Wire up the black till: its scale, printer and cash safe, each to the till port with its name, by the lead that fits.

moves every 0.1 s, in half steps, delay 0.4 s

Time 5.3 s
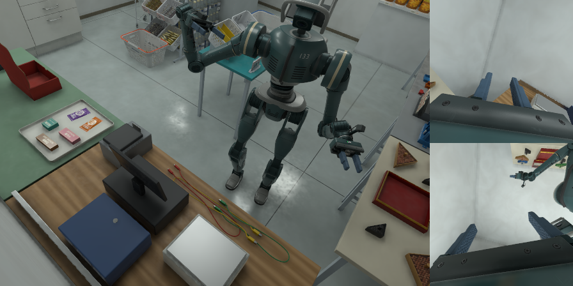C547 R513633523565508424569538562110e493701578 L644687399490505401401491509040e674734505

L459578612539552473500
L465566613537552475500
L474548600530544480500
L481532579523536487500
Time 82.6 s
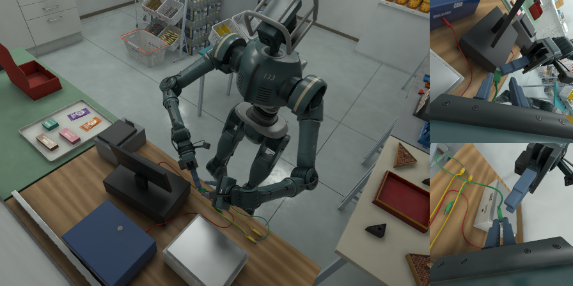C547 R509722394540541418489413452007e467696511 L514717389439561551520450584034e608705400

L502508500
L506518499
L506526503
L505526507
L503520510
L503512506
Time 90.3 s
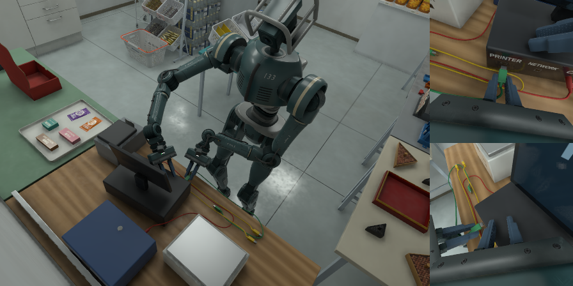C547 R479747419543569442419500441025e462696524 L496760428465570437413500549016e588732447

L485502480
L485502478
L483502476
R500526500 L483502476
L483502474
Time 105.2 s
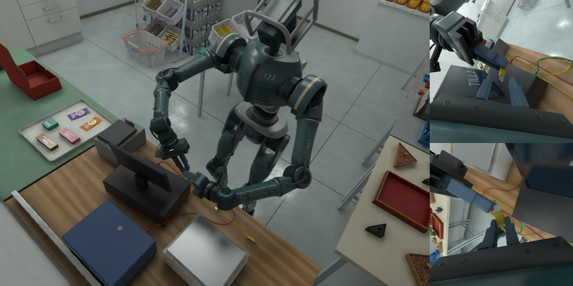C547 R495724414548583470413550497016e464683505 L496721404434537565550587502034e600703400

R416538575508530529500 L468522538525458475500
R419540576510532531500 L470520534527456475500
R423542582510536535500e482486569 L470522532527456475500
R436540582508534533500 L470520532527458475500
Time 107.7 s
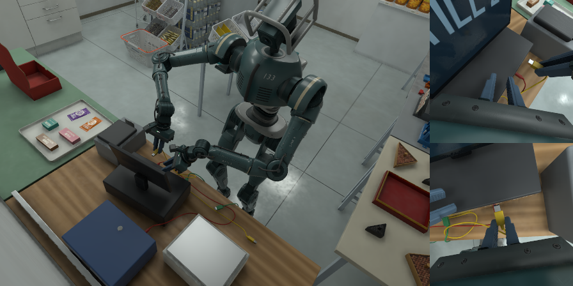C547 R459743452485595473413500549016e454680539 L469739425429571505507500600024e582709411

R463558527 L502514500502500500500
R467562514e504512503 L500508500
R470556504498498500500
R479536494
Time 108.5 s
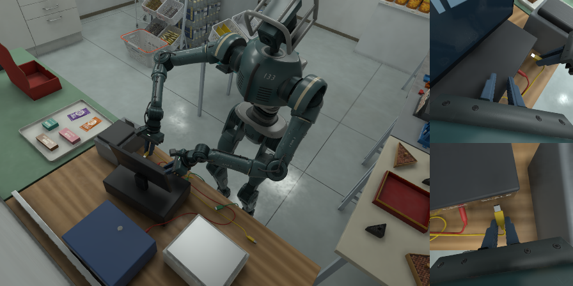C547 R446760460485594470412501547016e455683547 L469745425429571505507500600024e582710413

hold
L500504500
L500514500
L500522500
L500522500
L500524500
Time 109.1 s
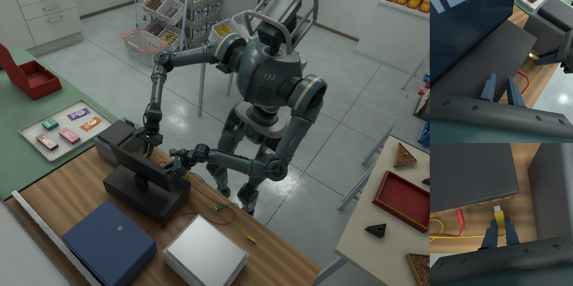C547 R445761459485594470411500547016e455684546 L469745425429571505507499600024e582710413

L502526500
hold
R500502498 L506528497
hold
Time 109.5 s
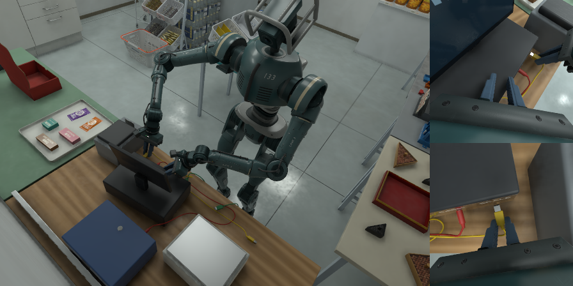C547 R445760459485594470411500547016e455684546 L469747425428570505507500600024e583711413

hold
L506528499
L506528499501500492500
hold
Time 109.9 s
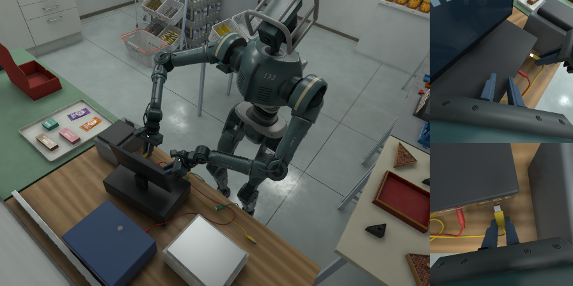C547 R445761459485594470412500547016e455684546 L469747425427569505507500600024e583711414

R495500495
R490500485
R487500477
R487502479
R489502477500500500500
R489502477
R487502477 L504530498
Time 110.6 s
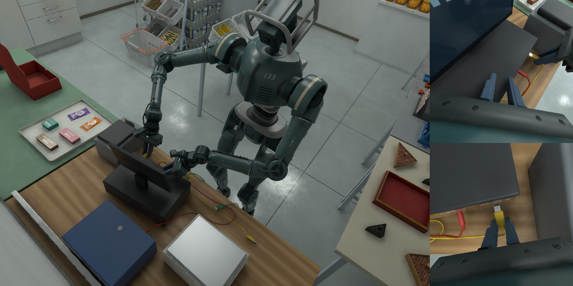C547 R444761458485594470412500547016e455684545 L469747426428569505507500600024e583711414

R487502475
R487502475
R487502477496500502500
R485502474
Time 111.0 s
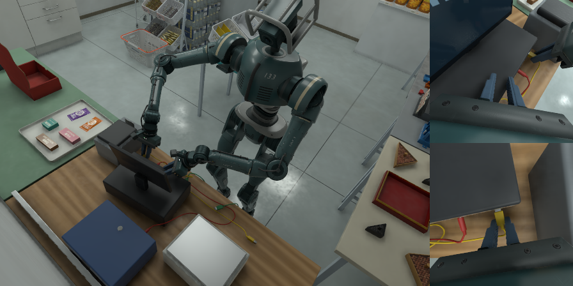C547 R443760456485595472412500547016e455685542 L469747426428569505507500600024e583711414

hold
hold
R484502472 L503532496
hold
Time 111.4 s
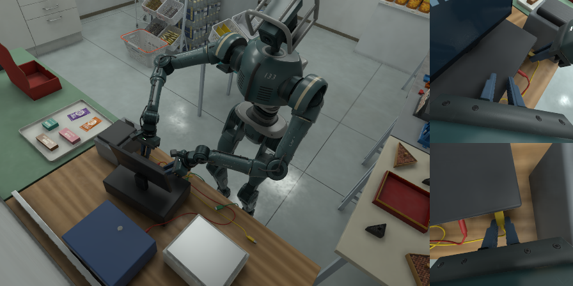C547 R443761455485595472412500547015e455685541 L469747426428569505507500600024e583711414

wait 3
R488502481
R492502487
R493502489
hold
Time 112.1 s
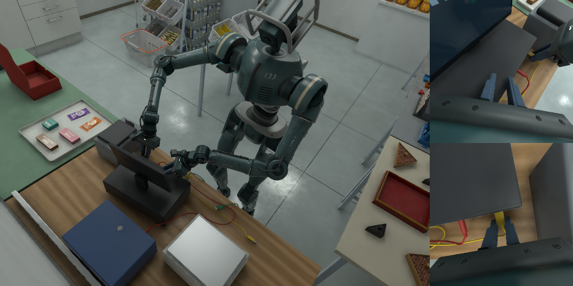C547 R443761455486595473412500547015e455685540 L469747426427569505507501600024e583712414

hold
R498502496
R500502502
R502500504
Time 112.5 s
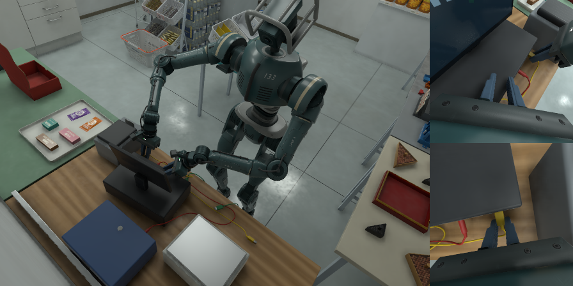C547 R443761455485595472412500548015e455685541 L469747426427568505507500600024e583712414

hold
L508530499
hold
L508528499
R500500500 L508518499
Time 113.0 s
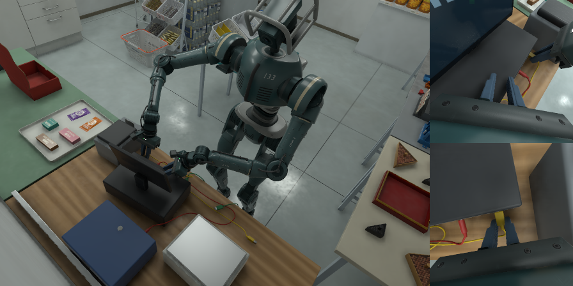C547 R443761455485594471412500547015e455685542 L468747425427568505507500600024e583711413

R498500498500500502516 L510504499
L519484494501496494500
R498498498 L535466486502492496510
R502484502 L566470476502490496500
R505466505498498500500 L593490470501486494500
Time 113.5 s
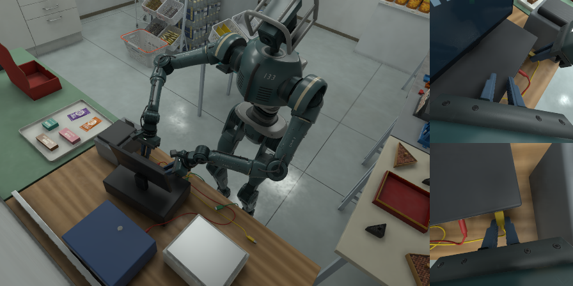C547 R443761455485594471412500547015e455685542 L469747426428570505507500600024e583711413

R514446502490492503500 L604506463501484492500
R524432495483484508500 L608516461501482492500
R529436488477480511500 L606524459503480492500
R531450486477480509503 L602532459503480492500
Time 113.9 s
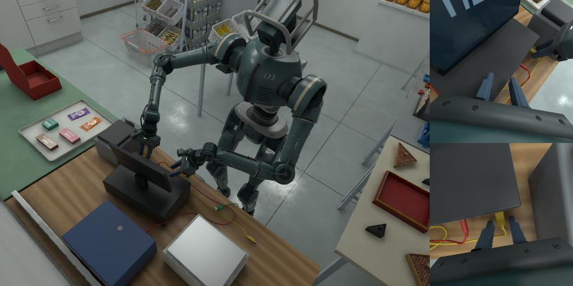C547 R443757455484594470412500547031e455684544 L483741421431572500499499600034e594711408

R523468489483486506500 L600540458501478492500
R511484493490492503500 L598544458501478492500e584486498
L597546456501478490500
L590544459501478492500
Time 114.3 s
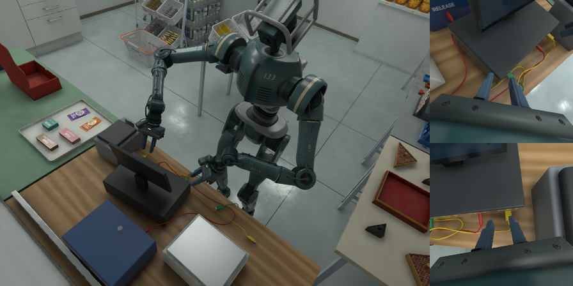C547 R448745454483588456407500536031e454681550 L503745414435576493487498599034e610712406

L575538467501482494500
L557530475501486494500
L536518483500490496500
L517508492
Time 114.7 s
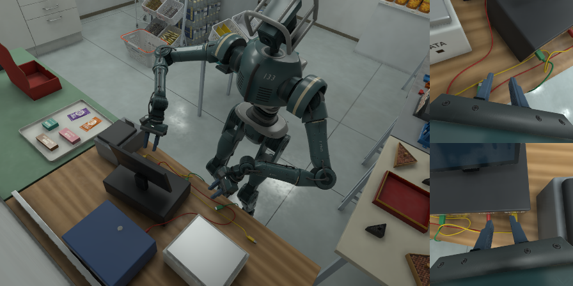C547 R450741453484585449405500531034e455680554 L524754404442580483470499596034e629709406

L506502497
L502502500500500498500
R502500500
hold
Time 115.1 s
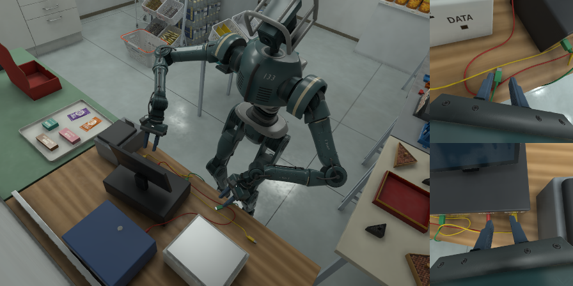C547 R450741453484585450405500531034e455680554 L535760400447582478462499592034e639707407

hold
hold
L493508495500498500490
L489516491
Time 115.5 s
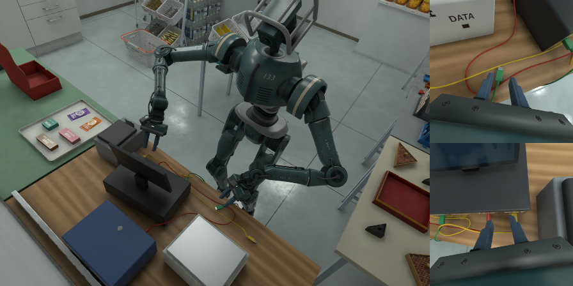C547 R450741453484585450405500531034e455680554 L536760400447582478461500592034e639706407

L489524493
L493528495
L498524498500498500500
L500516500
hold
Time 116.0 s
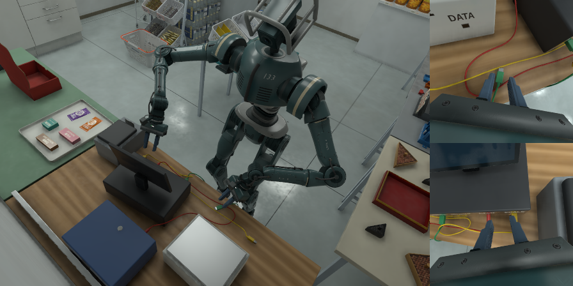C547 R450741453484585450405500531034e455680554 L535762399448582478461500592024e638707408

hold
hold
L500506500
L500510498500500500476
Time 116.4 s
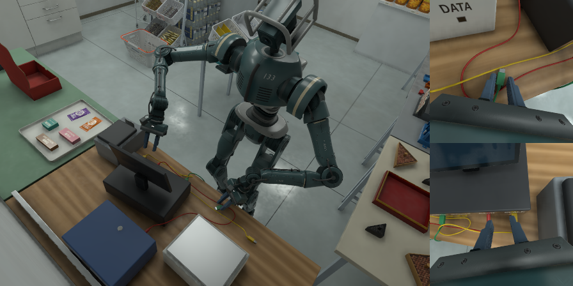C547 R450741453484585450405500531034e455680554 L534766398448582477460500592024e637710409

L502508498
hold
L502506498
R500498500 L502504498
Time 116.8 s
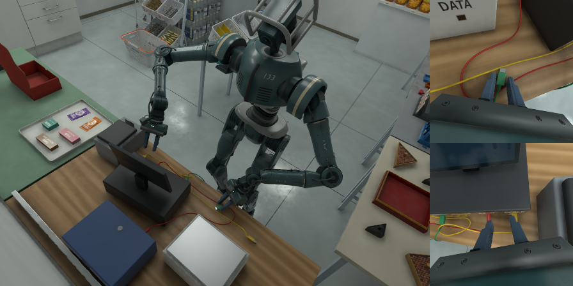C547 R450741453484585450405500531034e455680554 L534767398448582477460500592024e637710409

R500482498496500502500 L502492498
R498460498489500505500 L500476500
R498432496481500506500e499474528 L492452515
R498414496477500507500 L484436534498502500500
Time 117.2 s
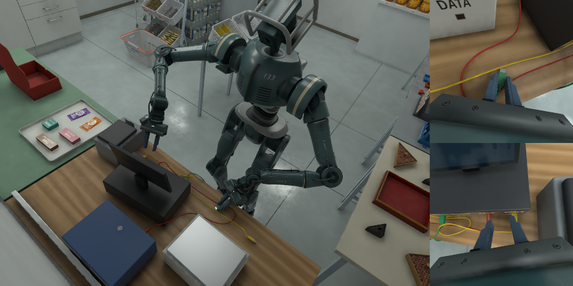C547 R450741453484585450405500531034e455680554 L534767398447582477460499592016e637710409

R500418496479500507500 L473434562
R500436496483500506500 L462438581500502500500
R498460496488500503500 L457444590500504500500e436528508
R498480498 L457448590e427528511
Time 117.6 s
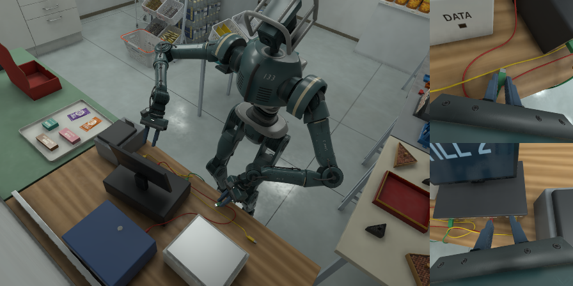C547 R450730452480578441405500531034e455677557 L533760400448582477460500592016e637709408

R500494500 L465458575
L473468558502502500500
L484480534
R500500500 L492490519
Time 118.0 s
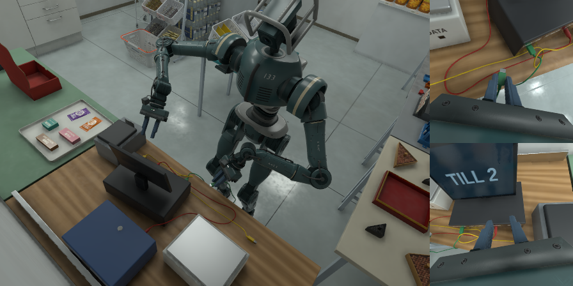C547 R450718452478571433405500532034e455673563 L524747418447582478462501593016e627713409

L497498506
hold
hold
L500500500
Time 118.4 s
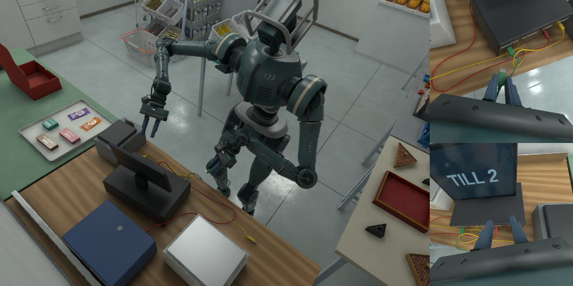C547 R450718452478571433405500531034e455673563 L519741428447582479463500593016e615718412

hold
hold
B500498501
B500495502
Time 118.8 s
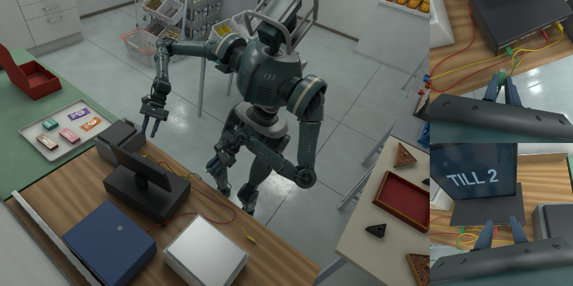C547 R450718452478571433405500531034e455673563 L519741429447582479463500593016e614718412

B500492503
B500489504
B499485505
B499482506
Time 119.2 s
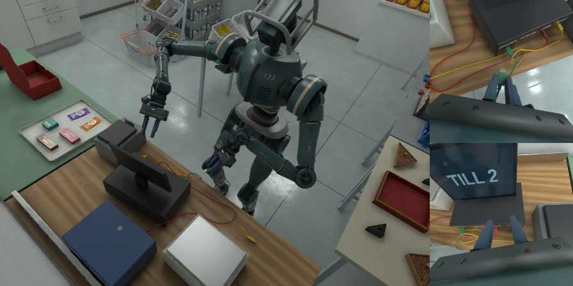C547 R450718452478571433405500531034e455673563 L519741429447582479463500593016e614718412

B499480507
B500477508
B500475509
B499472510
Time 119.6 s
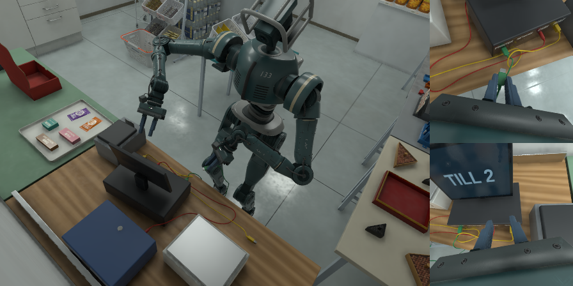C547 R447718454479571433405500530034e451673565 L516741432447582478462500592016e612718416

B499470510
B499468511
B499466512
B499465512
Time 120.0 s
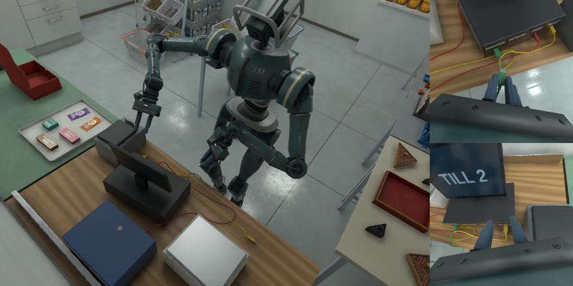C547 R441718458481571432404500528034e443673568 L511741438448582477459500591016e607718424

B499463513
B500462513
B500462513
B499462514
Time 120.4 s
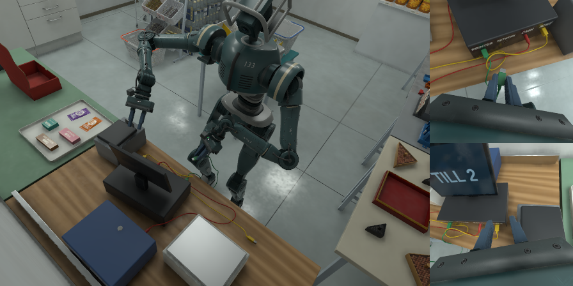C547 R432718463483571432403500524034e431673573 L503741445449582475456500590016e600718434

B499461514
B499461514
B499460514
B499461514
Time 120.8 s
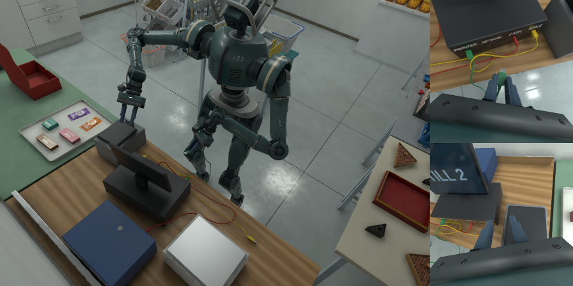C547 R422718468486571431402500520034e417673579 L494741454450582473453500588016e592718446

B499462513
B499464513
B499465512
B499465512
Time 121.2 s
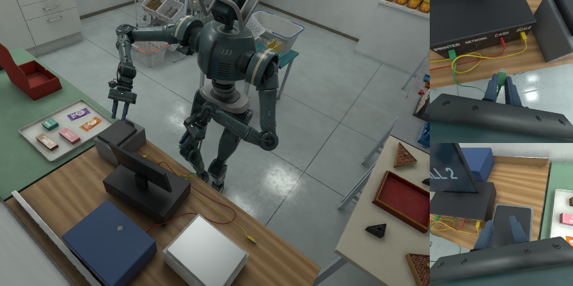C547 R412718474489571430401500516034e402673584 L484741462451582471449500586016e582718459

B500467511
B500469511
B499471510
B499474509
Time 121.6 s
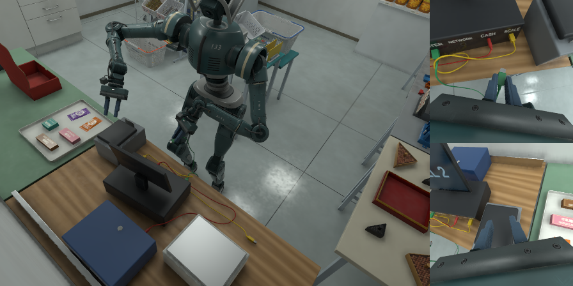C547 R402718479491571430401500512034e388673588 L475741470452582469446500584016e573718471

B499476509
B500478508
B500481507
B499485505
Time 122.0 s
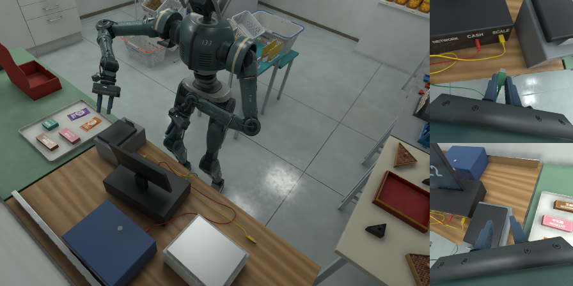C547 R394718482494571430400500509034e375673591 L467741476453582467443500582016e564718480

B499488504
B500490503
B500493503
B500496502
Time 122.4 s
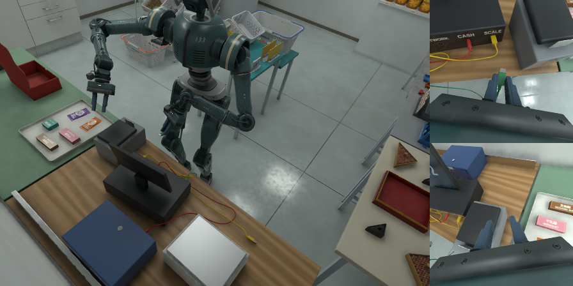C547 R388718484495571430400500507034e367673593 L461741479454582466441500581016e558718486

hold
hold
hold
hold
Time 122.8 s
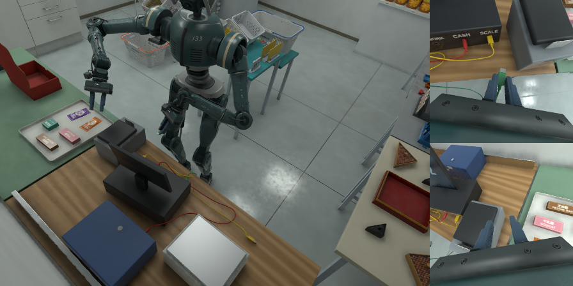C547 R386718485496571430400500506034e363673594 L458741481454582466440500580016e555718489

hold
R516506484500500500489 L491508511500490500500
R534516466 L481518523500480500500
R557526441500502500500 L468532536500466500500
R573534425500504500500 L459540547500456500500
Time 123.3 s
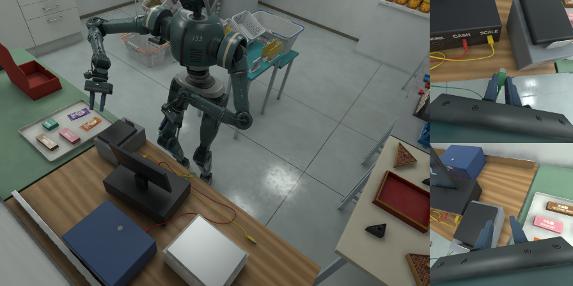C547 R386718485496571430400500506034e362673594 L459741481454582466440500580016e555718490

R574532429 L459536547500458500500
R556522445e526524428 L470526538500468500500
R534514468 L483516524500480500500
R518506484 L492510513500490500500
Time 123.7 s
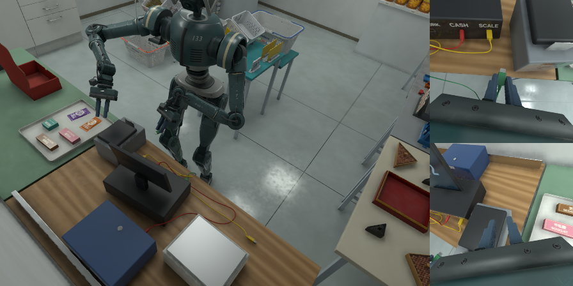C547 R395722476495571430400500507023e364677585 L453746487461582458426500567016e547723494

R505502495 L497504504
hold
hold
hold
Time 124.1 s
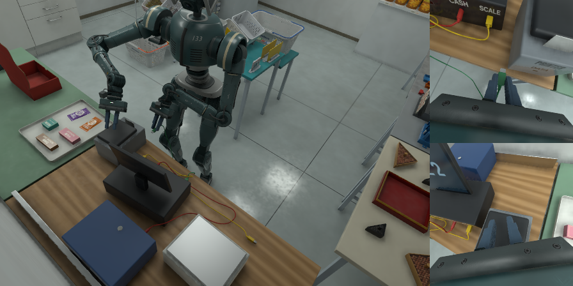C547 R406727466495571430400500508023e369684568 L448751494471582451413500550016e534730505

hold
hold
hold
hold
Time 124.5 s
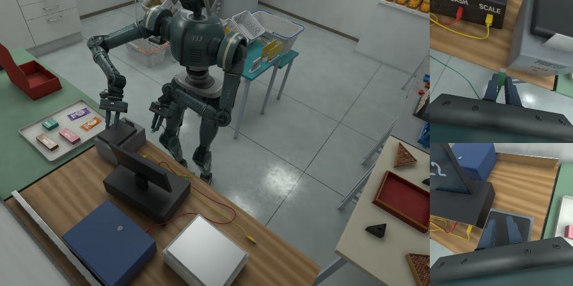C547 R406727465495571430400500508023e370684567 L447752494471582450413500550016e533730506

hold
hold
hold
hold
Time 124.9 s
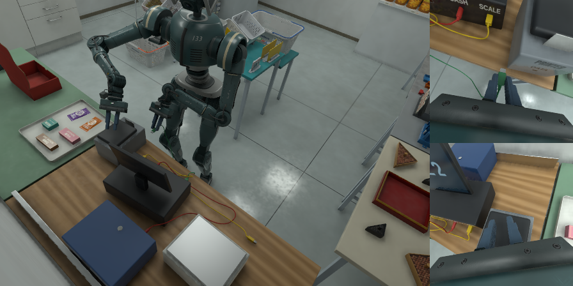C547 R406727465495571430400500508023e370684568 L447752494471582450413500550016e533730506

hold
hold
R500502500 L498500500
R500506498 L487504508
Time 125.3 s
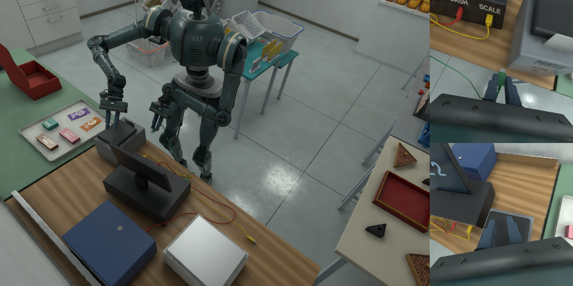C547 R406727465495571430400500508023e369684568 L447752494471582450413500550016e533730506

R500512498 L472510518498500500500
R498522498 L451518530498502500500e456500516
R496526498498502500500 L432522537e440498521
R496522498 L424522534500502500500e432494524
R498514500 L427520525502504500500
